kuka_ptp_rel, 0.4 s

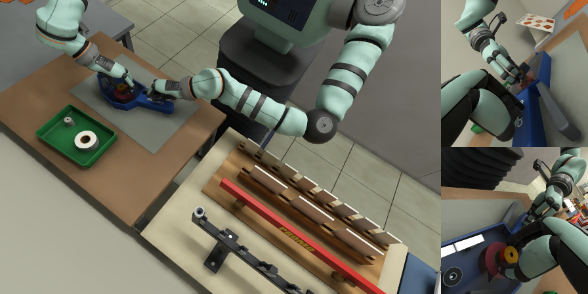R joints 74 62 -71 74 155 -94 -66, 509 -246 901, 0 1 -100, -41 91 1, 25, tips 13 21 104, 20 59 105, 6 59 105. L joints 64 23 -67 97 36 -44 52, 470 -148 890, 23 -37 -90, -48 76 -43, 0, tips 18 -37 68, 14 -43 105, 5 -37 63. Torso joints 236. Base. Camera 764 195 1483, -43 -15 -89, -57 81 14

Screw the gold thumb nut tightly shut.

R: PTP_REL {A1 4.08, A2 -8.27, A3 -1.95, A4 -10.15, A5 7.42, A6 -23.59, A7 -9.58}
R: GRIP(18.9)
R: SET_thumb({thumb_x 0.1, thumb_y 3.3, thumb_z -1.0})
R: SET_index({index_x -0.2, index_y -2.7, index_z -1.2})
R: SET_middle({middle_x -0.3, middle_y -2.0, middle_z -1.4})
L: PTP_REL {A1 0.01, A2 -0.04, A3 0.03, A4 0.08, A5 -0.02, A6 -0.16, A7 0.07}
